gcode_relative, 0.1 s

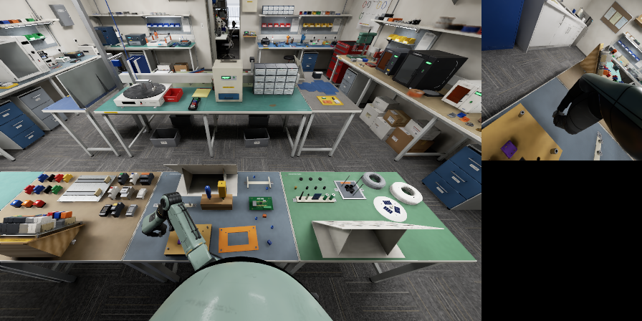R 428 418 87, 0 1 -100, -27 96 1, 1, tips 19 42 148, 22 70 150, 8 54 76, -14 52 67. Base. Head 0 45. Camera 112 1 933, 71 0 -71, 0 -100 0

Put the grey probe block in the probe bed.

G91 G1 X2.0 Y-23.3 Z0.0 A0.2 B0.0 C-3.3 S0.1
